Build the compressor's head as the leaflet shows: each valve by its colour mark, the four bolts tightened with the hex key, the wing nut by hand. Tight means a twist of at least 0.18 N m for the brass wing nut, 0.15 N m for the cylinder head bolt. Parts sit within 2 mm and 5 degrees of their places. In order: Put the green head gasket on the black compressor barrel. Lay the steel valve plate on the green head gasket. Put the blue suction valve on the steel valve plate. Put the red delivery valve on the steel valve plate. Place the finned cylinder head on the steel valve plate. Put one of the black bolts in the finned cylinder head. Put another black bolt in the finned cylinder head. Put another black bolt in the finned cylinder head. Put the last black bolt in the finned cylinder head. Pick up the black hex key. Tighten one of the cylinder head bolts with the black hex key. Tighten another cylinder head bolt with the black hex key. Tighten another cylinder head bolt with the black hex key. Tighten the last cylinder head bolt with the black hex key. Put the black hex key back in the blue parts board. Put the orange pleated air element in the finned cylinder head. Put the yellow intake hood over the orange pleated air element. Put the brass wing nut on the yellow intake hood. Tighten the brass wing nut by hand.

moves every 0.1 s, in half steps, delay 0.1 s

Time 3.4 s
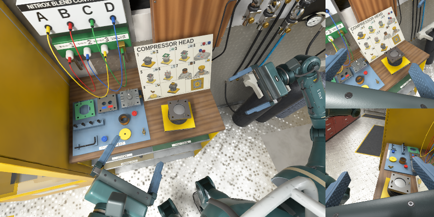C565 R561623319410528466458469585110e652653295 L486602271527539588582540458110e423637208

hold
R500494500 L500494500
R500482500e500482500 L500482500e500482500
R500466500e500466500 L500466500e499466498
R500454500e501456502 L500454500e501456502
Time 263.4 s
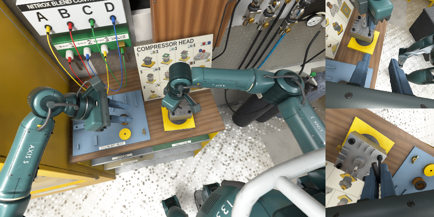C565 R511655322499600501434500425005e587607317 L474621303569570518524501403034e417608226

R499502498500586500500
R499500498500564500500
R500500500500540500500
R500500500498530501500
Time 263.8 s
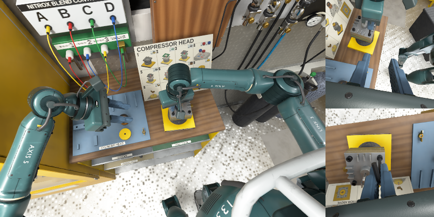C565 R511655322500600502404500471005e586606317 L474621303569570518524501403034e417608226

R500500500498528501500
R499500498500528500500
R499500498500528500500
R499500498500528500500
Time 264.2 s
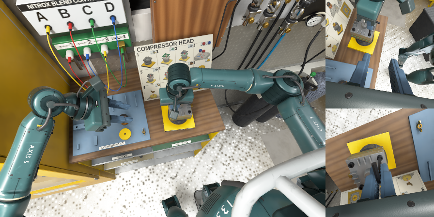C565 R511655322500600502400500493005e586606317 L474621303569570518524501403034e417608226

R500500500500528500500
R500500500500528500500
R500500500500528500500
R500500500500528500500
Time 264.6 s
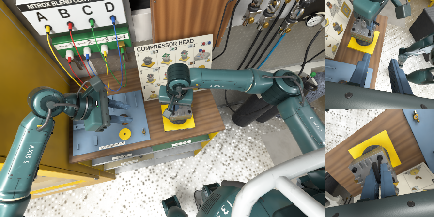C565 R511655322500600502401500515005e586606317 L474621303569570518524501403034e417608226

R500500500500528500500
R499500498500528500500
R499500498500528500500
R500500500500522500500
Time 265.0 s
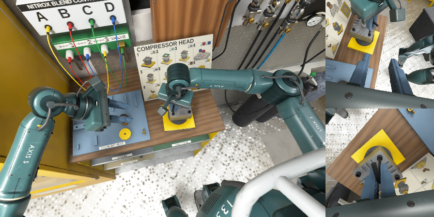C565 R511655322500600502406500535005e586606316 L474621303569570518524501403034e417608226

R500500500500514500500
R500500500500494500500
hold
hold
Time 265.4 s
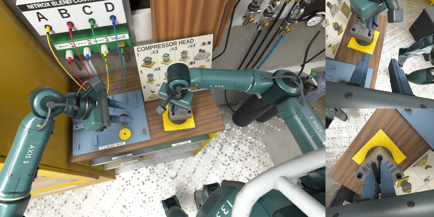C565 R511655322500600502408499538005e586606317 L474621303569570518524501403034e417608226

hold
hold
R500500500500494500500 L500500500500500500488
R500498500500488500500
R500492500
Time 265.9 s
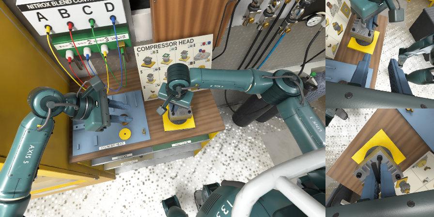C565 R511655322500600502406500535005e586606317 L474621303569570518524501403027e417608226

R502484499500502500500
R504480500496526508500
R508476504493552515500
R510476505490562519500
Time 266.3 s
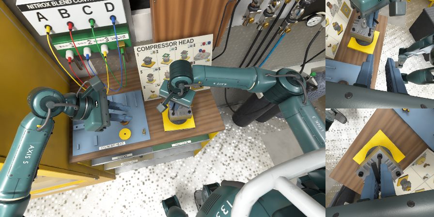C565 R512652322496600500411497546005e587605317 L474621303569570518524501403022e417608226

R509476501488562519500
R507474497485564518500
R507470497482564515500
R505466496480562516500
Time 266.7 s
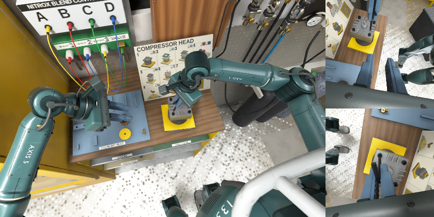C565 R513646322481598496445493583005e596606318 L474621303569570518524501403022e417608226

R504466492480562514500
R504466488477560513500
R504468488473560514500
R501472485471560515500
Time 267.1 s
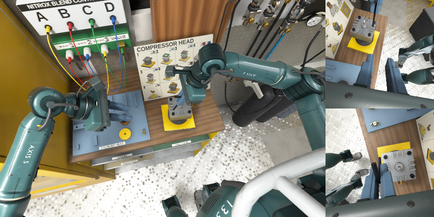C565 R514638320468594492489505599005e603607319 L474621303569570518524501403022e417608226

R500472483471560513500 L503500501
R500474483468558512500 L517502504
R503478484466556511500 L535504508
R503482486463554510500 L559506514
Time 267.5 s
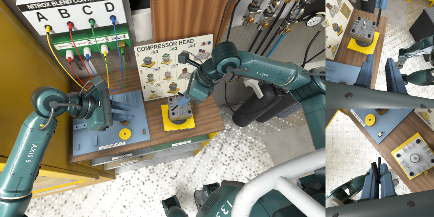C565 R514632317454588488531529590005e610608319 L477621304569570518524501403022e417608226

R502484489461554510500 L578508520
R503486490459552509500 L587510521
R503490490457552510500 L587510521
R504494492456550508500 L573508520
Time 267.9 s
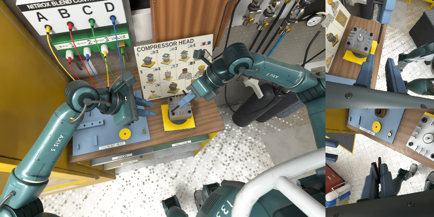C565 R515629314442580483560556558005e616611318 L494623308569571517524500403022e420608236

R504496494458546507500 L559506514e515496539
R503496497468534506500 L542504510e512494526
R501496497480520503500 L527502505e509496518
R499498496490508502500 L512500504e503500507
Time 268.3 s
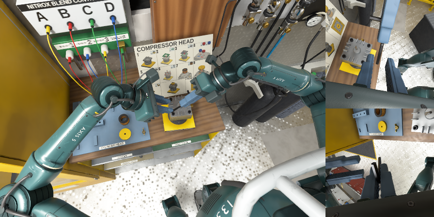C565 R516627313433571481568570520005e622615317 L506624311569571517524500403022e423608245

L503500501e501500502
hold
hold
L511512500500500500496e500494500
L522524500e505498507
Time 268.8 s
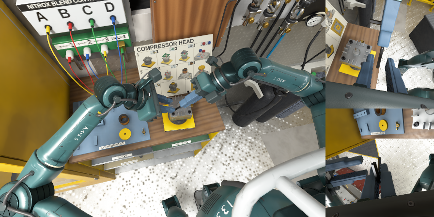C565 R516627313432571481569571517005e623615316 L507624311569570518524501403022e424608246

L527528503498500501500e508506516
L525526504
L518518504
L511512502
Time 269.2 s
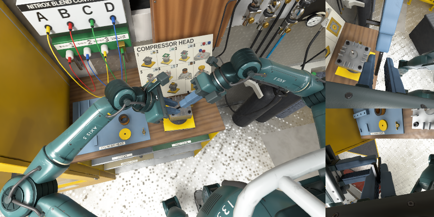C565 R516628313432571481569571517005e623615316 L512630312568571517524500403018e425608249

hold
hold
hold
L500500500500500500482
hold
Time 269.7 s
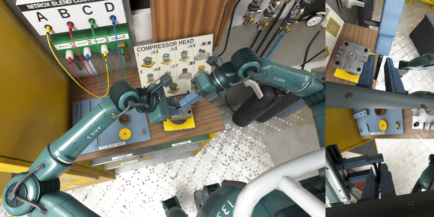C565 R516627313432571481569571517005e623615316 L513631312568571517524500403018e426609250

hold
hold
hold
hold
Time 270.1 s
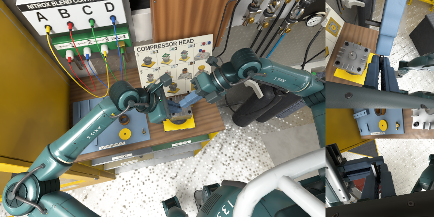C565 R516627313432571481569571517005e623615316 L513631312568571517525500403006e426609250

hold
hold
R501500502500500500515
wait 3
R499500498
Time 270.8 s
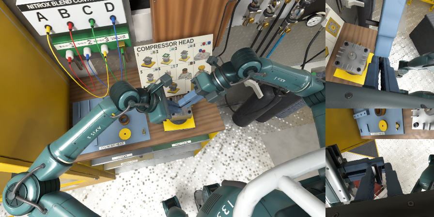C565 R516627313432571481569571517020e623615316 L514631312568571517524500403006e426609250

hold
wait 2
R511488502 L489512498
R528474507 L472526493501500502500
R550464513504498499500 L445536489498500507500
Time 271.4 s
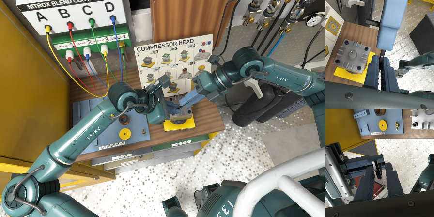C565 R518626313432571481569571517020e624614316 L512633312568571517524500403006e425609249

R570462516511498494500 L422540486497500514500
R587480516520496490500 L410542487496500518500
R595502516527492488500 L405542486495500521500
R601512518531492486500 L405542484493502522500
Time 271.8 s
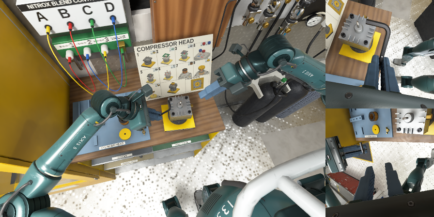C565 R534620317436576487571565527020e634610313 L494642309560578515524501403006e421611240

R601514518531492486500 L405540484495502521500
R599514519530492484500 L405540484495500521500e491494465
R599514519532492484500 L403540485495500521500e491492465
R599514519533492486500 L403540485495500521500e493494470
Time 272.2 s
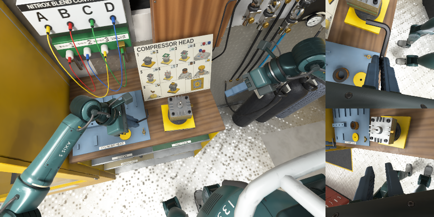C565 R556622321444583503575548545020e651609304 L473651305547587512524500403006e418611231

R599514519531492486500 L403540485495500521500
R599510520530492484500 L403538485496500523500
R599510519530492484500 L405540484494500524500
R598510517531492486500 L405538484495502521500
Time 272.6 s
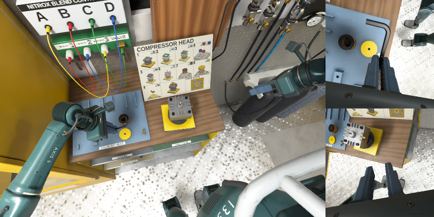C565 R578625325453586521576527559020e666608289 L451660302532594508523500403006e417610225

R594510518529492487500 L403538485495502521500
R580508515526494488500 L405538484495500521500
R564506512522494490500 L403540485495500521500
R544504509514496493500 L403540485495500521500
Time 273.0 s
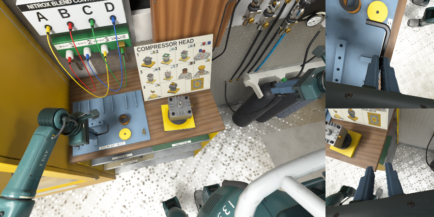C565 R598627329459583537574507567020e677605268 L430669298517598504523500403006e417611221

R528504507509498495500 L405542486495500521500
R514502503 L419554490496500518500
L439566491497500516500
L466568496e502510510
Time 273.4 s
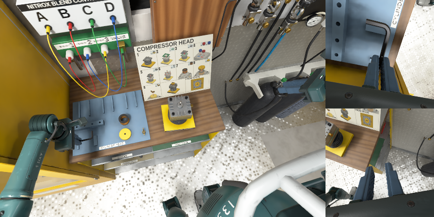C565 R603628330461582541573500568020e680603260 L410680295503600500523499403006e417613221

L489560500
L500544500
L502530499
L500514500
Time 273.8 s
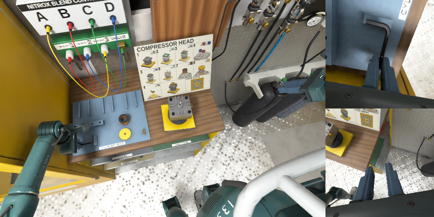C565 R603628330461582541573500568020e680604260 L407692294501600500523500403006e417615223

hold
hold
hold
L503504501
L503508501
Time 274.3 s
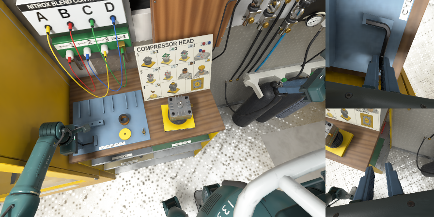C565 R603628330461582541573500568020e680603260 L407693294501600500523500403006e417616224

L500510500500502500500
L500510500
L502512499
L502512499
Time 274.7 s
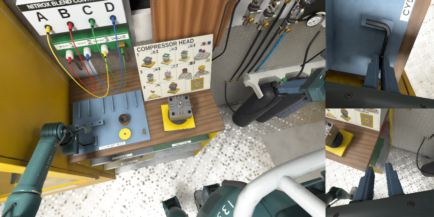C565 R603628330461582541573500568020e680603260 L408695295501600500522500402006e418617224

L500510500
L500510500
L500510500
L500508500
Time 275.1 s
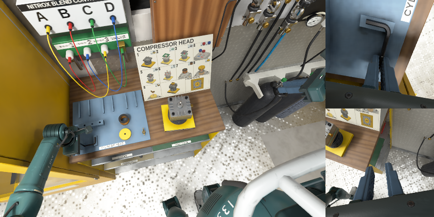C565 R603628330461582541573500568020e680603260 L408698295501600500522500402006e418618225

L500500500
hold
hold
hold
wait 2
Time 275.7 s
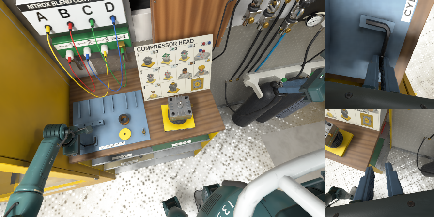C565 R603628330461582541573500568020e680604260 L408698295501600500522500402006e418618225

L500500500500500500514
hold
hold
hold
hold
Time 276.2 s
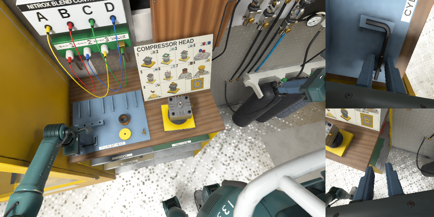C565 R603628330461582541573500568020e680603260 L408698295501600500522500402020e418618225

hold
L500496500
L500486500
L500476500
L500470500
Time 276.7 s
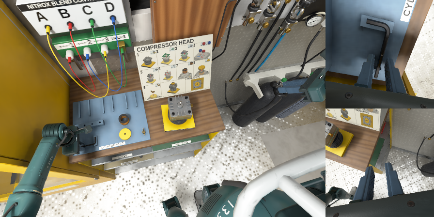C565 R603628330461582541573500568020e680603260 L408695295501600500522500402020e418617224

L500474500
hold
L500498500
hold
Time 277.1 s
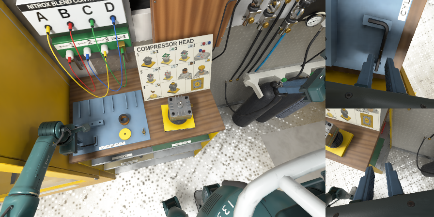C565 R603628330461582541573500568020e680603260 L408691294501600500522500402020e417616223

hold
L506486504502496499540
L512474508504488499540
L523478517507474497538
L536488527511460494500
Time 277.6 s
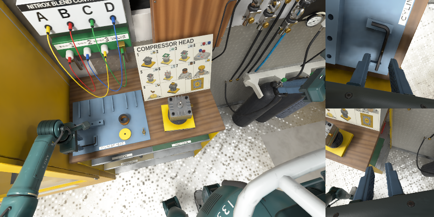C565 R603628330461582541573500568020e680603260 L410688296501600502529502404038e417615222

L544494533512454491500
L545496534512452493500
L544496533512452493500
L544496533514452493500
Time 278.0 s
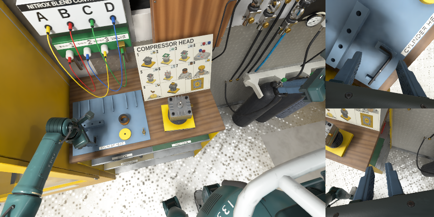C565 R603628330461582541573500568020e680603260 L419686303504599512560508421062e417615223

L545496534514452493500
L545496534514452493500
L542496533514452493500
L542494533514452491500
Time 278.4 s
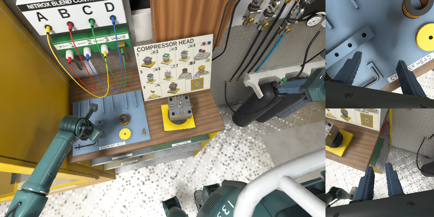C565 R603628330461582541573500568020e680603260 L429685311502597524585511449062e418616224

L542494533514452491500
L542496531512452493500e505500524
L542496531512452493500
L542494533514452493500
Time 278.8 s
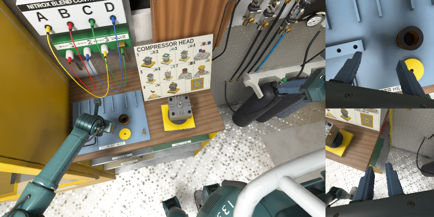C565 R603628330461582541573500568020e680604261 L438684318497594534598509484062e418617228

L540496532514452493500
L537494531512454493500
L533494526511460494500
L527498520509468495500
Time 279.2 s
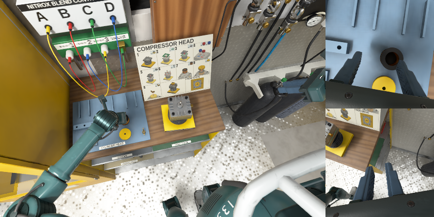C565 R603628330461582541573500568020e680604261 L447683325488591541598504520062e421620235

L520500514507476495500
L512498508505486496500
L504498505502494499500
hold
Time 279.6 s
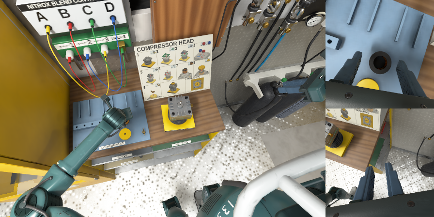C565 R603628330461582541573500568020e680604261 L451683328485589543594499535062e423622240

L500500500
hold
L500504500
L504518500
L508536504
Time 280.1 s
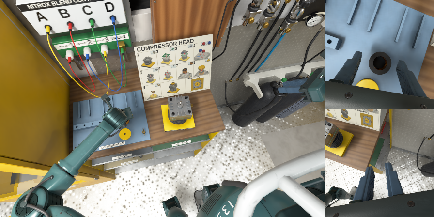C565 R603628330461582541573500568020e680604261 L451684328484589543594500535062e423623240

L506542504
L503540501
L502532499
L502518499
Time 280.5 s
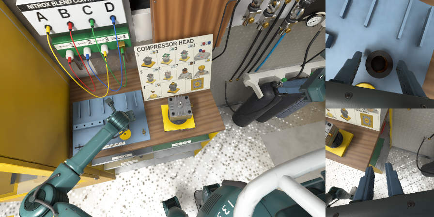C565 R603628330461582541573500568020e680604261 L452692328484589543594500535062e424626241

L500508500
hold
L500500500
hold
L500500500500500500497
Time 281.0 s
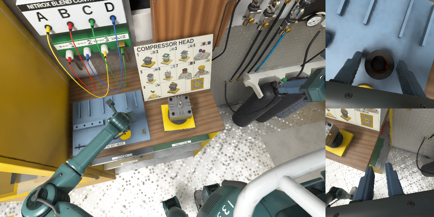C565 R603628330461582541573500568020e680604260 L452694329484589543594500535062e425627242

hold
L500500500499500498497
L500500500500500500497
L500500500500500500497
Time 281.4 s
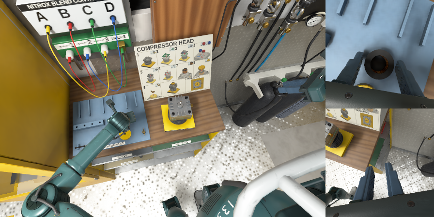C565 R603628330461582541573500568020e680604260 L452694329485589543594500535056e425627242

L500500500500500500497
L500500500500500500497
L500500500500500500497
L500500500500500500497
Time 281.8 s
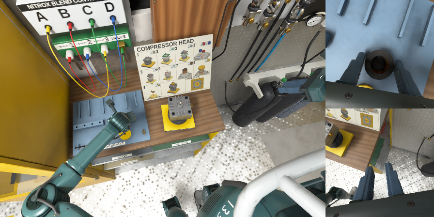C565 R603628330461582541573500568020e680604260 L452694329484589543594500535050e425627242

L500500500500500500497
L500500500500500500497
L500500500500500500497
hold
L500500500500500500497
L500500500500500500497
hold
L500500500500500500497
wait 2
L500482500
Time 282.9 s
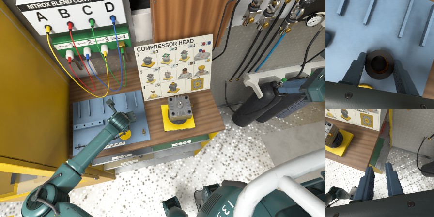C565 R603628330461582541573500568020e680604260 L452694329484589543594500535047e425627242

L504460500
L529442502500506500500e497474510
L555432505500514500500
L575430506498518501500
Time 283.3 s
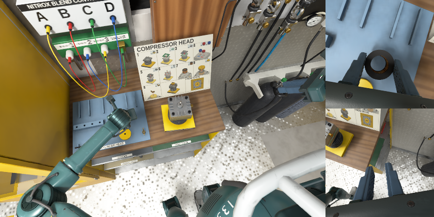C565 R603628330461582541573500568020e680604261 L456684329486589543595500532047e424624242

L584432507498520501500
L584436507498520501500
L584436507499520498500
L586438506499520498500
